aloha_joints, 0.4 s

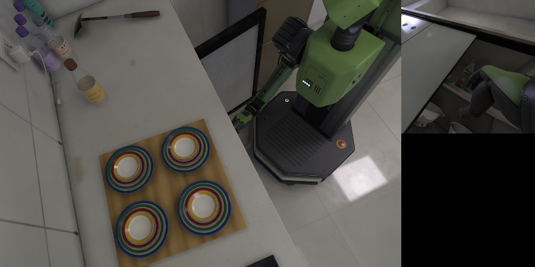R joints -33 9 82 51 8, 324 -197 -28, 88 10 -46, 46 5 89, 55, tips 15 12 125, 24 82 126, 6 82 125, -10 40 66. Torso joints 332. Base. Camera 714 230 1254, -19 -38 -90, -75 65 -11
[-0.576, 0.165, 1.425, 0.897, 0.140, 0.58, 0.015, 0.012, 0.125, 0.024, 0.082, 0.126, 0.006, 0.082, 0.125, -0.010, 0.040, 0.066, 0.332, 0.000, 0.000, 0.000]

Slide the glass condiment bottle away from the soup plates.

[-0.516, 0.192, 1.509, 0.723, 0.411, 0.58, 0.015, 0.012, 0.125, 0.024, 0.082, 0.126, 0.006, 0.082, 0.125, -0.010, 0.040, 0.066, 0.332, 0.000, 0.000, 0.000]
